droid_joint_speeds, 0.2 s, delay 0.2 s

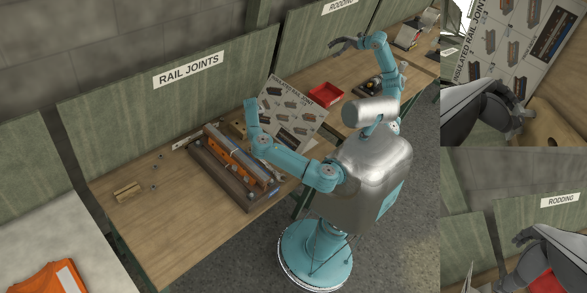R joints 127 62 -60 96 79 -93 87, 550 -333 481, 45 54 -71, 77 -64 0, 83, tips 15 -2 124, 24 96 125, 6 96 125. L joints 99 20 -86 59 108 -55 -65, 672 54 106, 34 -1 -94, 2 100 0, 21, tips 15 -30 124, 24 -66 125, 6 -66 125. Torso joints 212. Base. Camera -173 1143 1329, 48 -48 -74, -64 -76 8

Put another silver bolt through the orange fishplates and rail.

[0.00, 0.00, 0.00, 0.00, 0.00, 0.00, 0.00, 0.14, 0.000, 0.000, 0.000, 0.000, 0.000, 0.000, 0.000, 0.000, 0.000, 0.13, 0.00, 0.07, -0.01, 0.01, -0.15, 0.07, 0.94, 0.000, 0.000, 0.000, 0.000, 0.000, 0.000, 0.000, 0.000, 0.000, 0.000, 0.000, 0.000, 0.00]
